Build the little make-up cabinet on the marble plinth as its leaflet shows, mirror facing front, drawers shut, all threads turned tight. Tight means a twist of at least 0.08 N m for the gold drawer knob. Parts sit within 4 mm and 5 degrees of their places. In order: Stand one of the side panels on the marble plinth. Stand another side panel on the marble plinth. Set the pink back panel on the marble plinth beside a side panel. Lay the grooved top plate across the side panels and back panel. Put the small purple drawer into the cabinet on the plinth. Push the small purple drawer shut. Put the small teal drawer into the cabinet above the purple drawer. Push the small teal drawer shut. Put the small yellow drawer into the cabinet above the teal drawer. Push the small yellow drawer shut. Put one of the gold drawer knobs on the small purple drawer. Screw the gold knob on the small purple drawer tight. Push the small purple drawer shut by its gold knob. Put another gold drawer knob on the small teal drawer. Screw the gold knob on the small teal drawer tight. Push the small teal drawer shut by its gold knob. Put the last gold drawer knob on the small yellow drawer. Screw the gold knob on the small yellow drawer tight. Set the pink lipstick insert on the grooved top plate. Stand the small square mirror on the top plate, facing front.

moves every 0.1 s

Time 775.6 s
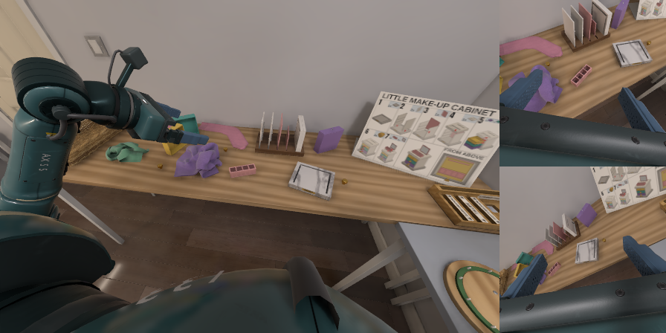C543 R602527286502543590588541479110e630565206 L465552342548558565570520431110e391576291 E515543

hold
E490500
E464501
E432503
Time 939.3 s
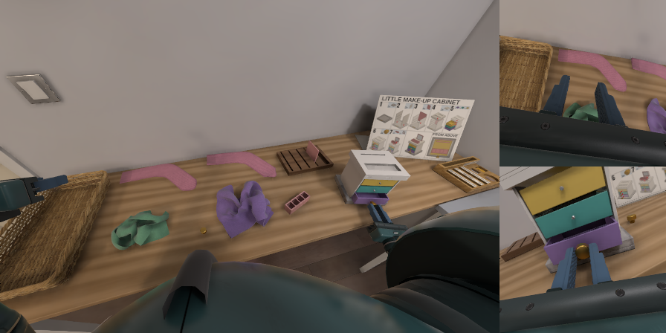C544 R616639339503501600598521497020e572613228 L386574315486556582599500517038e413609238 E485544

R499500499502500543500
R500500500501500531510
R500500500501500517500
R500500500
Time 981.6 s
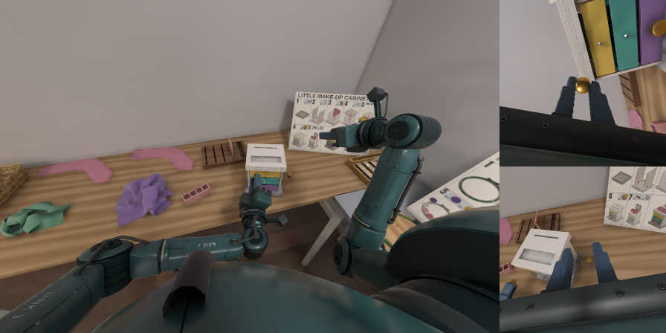C544 R559574361471556578594500534029e565609283 L505606347503501600451587500020e431593275 E485544

B494485500
B496488500
B497492500
B498495500
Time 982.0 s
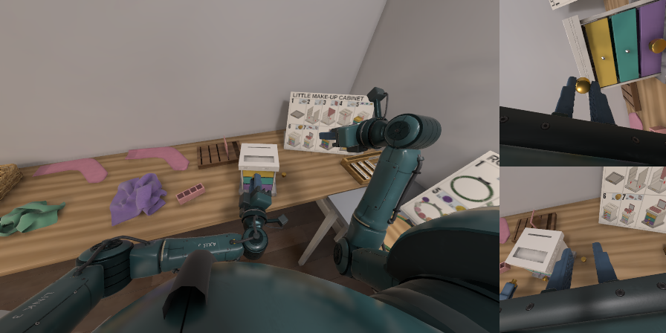C544 R559574361471556578594500534029e565609284 L505606347503501600451587500020e431593275 E485544

hold
hold
hold
L500508499
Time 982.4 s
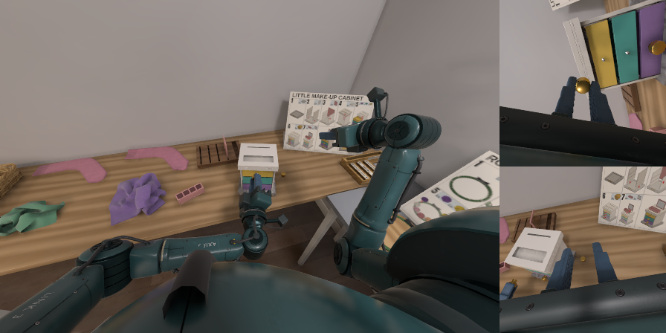C544 R559574361472556578594500534029e565609283 L505606347503501600451587500020e431593275 E485544

L501516499
L501523499e505511490
L501526499e507514486
L500529498
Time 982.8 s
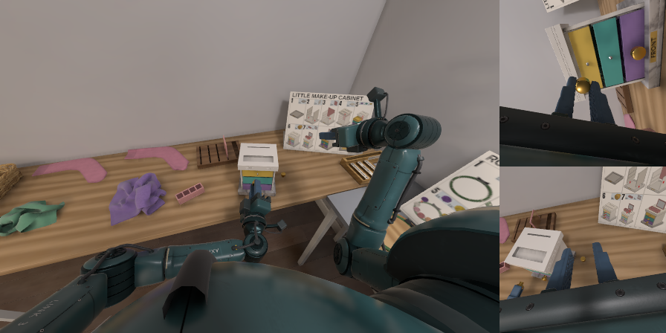C544 R559574361472556578594500534029e565609283 L505615346503501600451587500020e433598271 E485544

L501530500
L501529505
L500524509
L500515513e511506495
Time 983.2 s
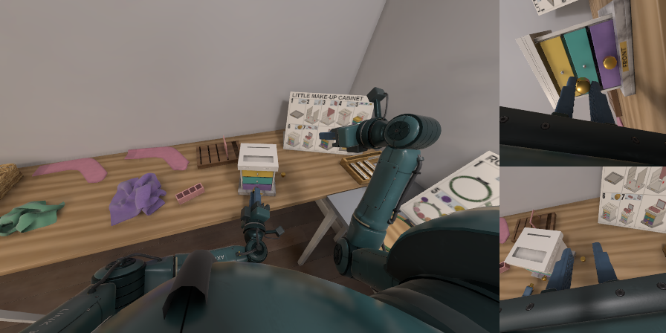C544 R559574361472556578594500534029e565609283 L505627348503501600451587501020e438601269 E485544

L500507515
L500503510
hold
L500500500
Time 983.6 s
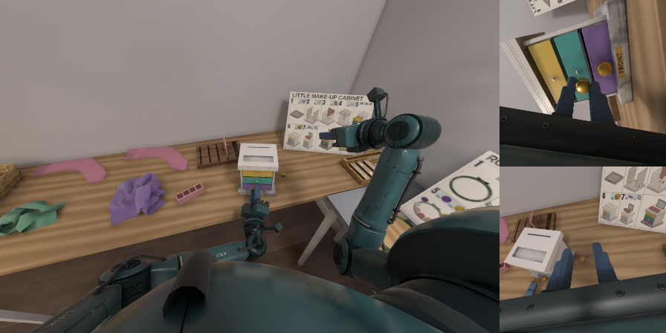C544 R559574361472556578594500534029e565609284 L505629352503501600451587500020e440601268 E485544

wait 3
L501499501
L502499503
L503498505501500500500
L503498505
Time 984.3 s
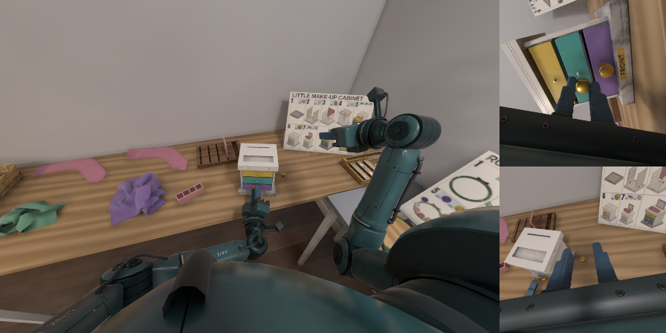C544 R559574361472556578594500534029e565609284 L506629353503501600451587501020e441601268 E485544

L503497504501500500500
L502497504
L502498505501500500500
L501500505
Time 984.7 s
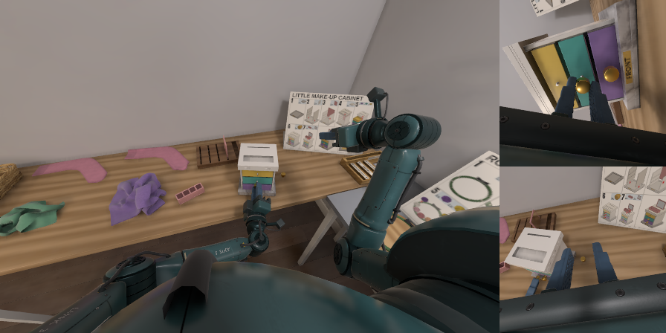C544 R559574361472556578594500534029e565609284 L507628355503500600451587502020e443600269 E485544

L500500505
L500500504
L500500504
L501500504
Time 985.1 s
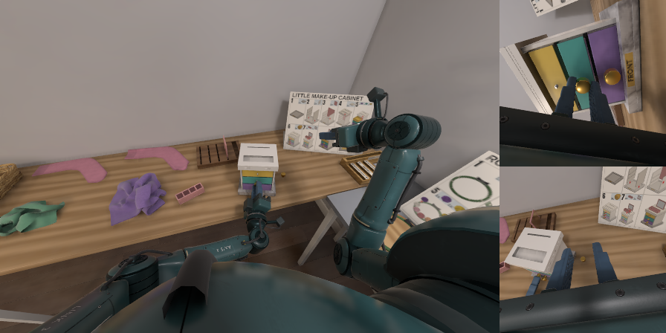C544 R559574361472556578594500534029e565609284 L507628357503499600451587502020e444600270 E485544

L500500503
hold
hold
L500500501500499511500
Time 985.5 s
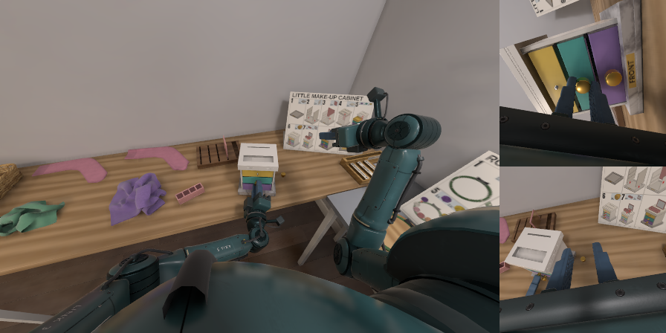C544 R559574361472556578594500534029e565609284 L507628358503499600450586502020e444600270 E485544

L500500501501499524500
L500501501501500539500e499493508
L500501500501500549500
L499501500501499554500
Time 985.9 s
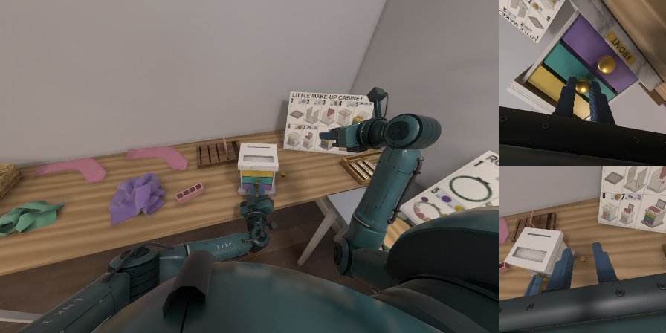C544 R559574361472556578594500534029e565609284 L507627358504499600410543504020e444597273 E485544

L499501500502499554500e501490511
L499501501502499555500
L499501501502499555500
L499502501501499555500e503488510
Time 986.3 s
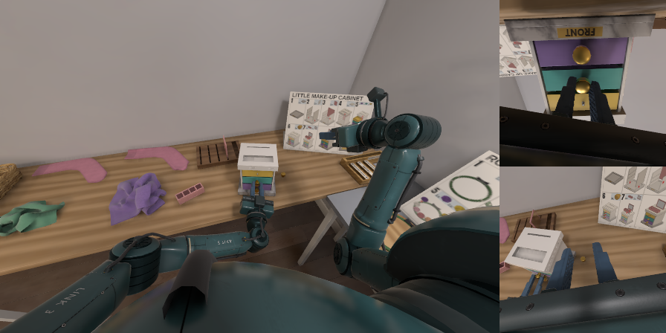C544 R559574361472556578594500534029e565609284 L507627358504499600407464503020e444593277 E485544

L499502500501499555500
L499502500502499554500
L499502500502499554500e505488510
L499501499501499554500
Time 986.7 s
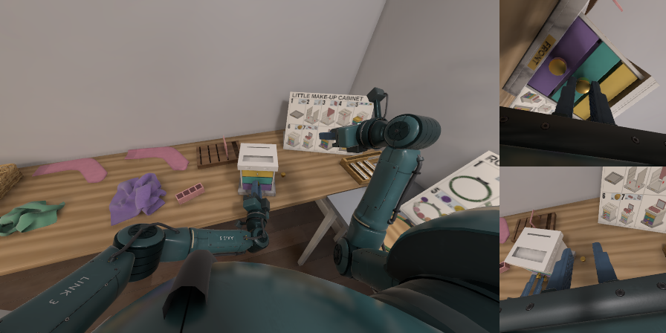C544 R559574361472556578594500534029e565609283 L507627358503499600461408500020e446588281 E485544

L499501499501499555500
L499501498502500555500e501496503
L499501498502500555500e499501500
L499501498502499555500e499502499
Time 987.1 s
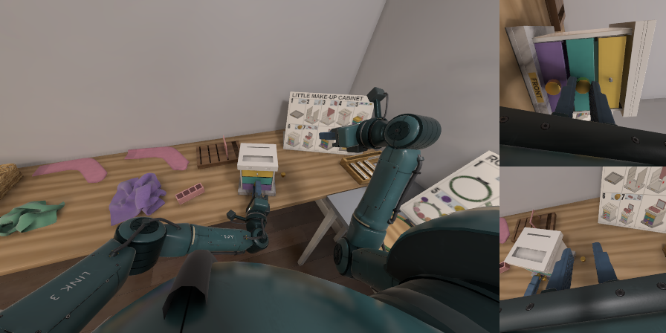C544 R559574361471556578594500534029e565609284 L507627357504499600539408497020e446585283 E485544

L499501498501499555500e500500500
L499501498501499555500e499500500
L499501498501499554500e498502499
L499501498502499554500e499501499
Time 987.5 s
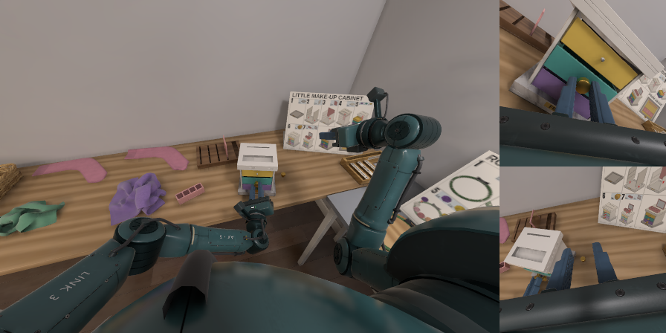C544 R559574361471556578594500534029e565609284 L507627357503499600593464497020e446586283 E485544

L499501498502499555500e500499500
L499500498502499555500e499501499
L500500498501499554500
L500500498501499555500e500499501
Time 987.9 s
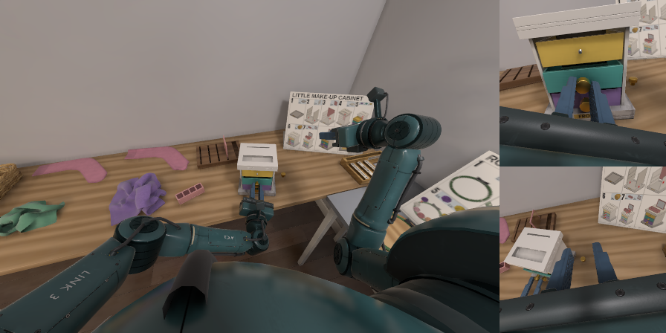C544 R559574361472556578594500534029e565609284 L507627356503500600590543497020e446585284 E485544

L500500498502500553500e498503498
L500500498502500544500
L500500499501500532500e500501499
L500501500500500517500
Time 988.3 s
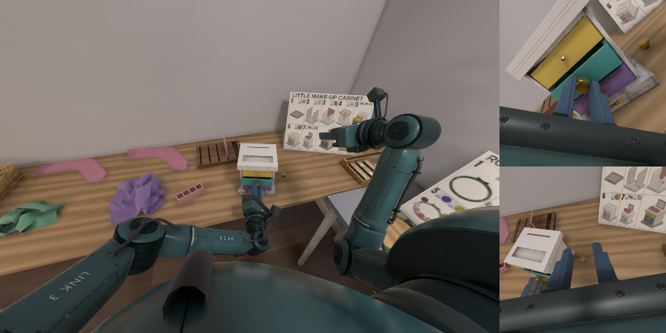C544 R559574361471556578594500534029e565610283 L507628355503499600553585499020e446586283 E485544

L500501500500500506500
hold
hold
L500501500500500500510
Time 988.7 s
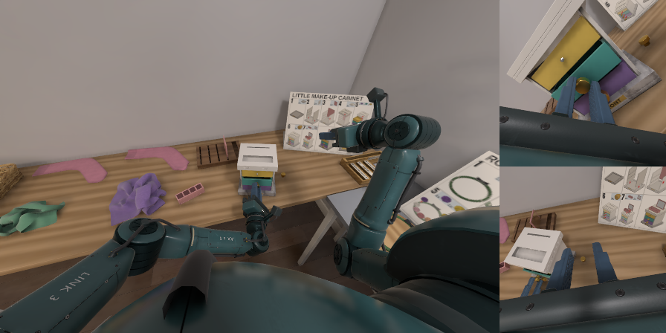C544 R559574361472556578594500534029e565610283 L507628355503499600551586499020e446586283 E485544

L500501500500500500509
hold
hold
L501499500499500498500
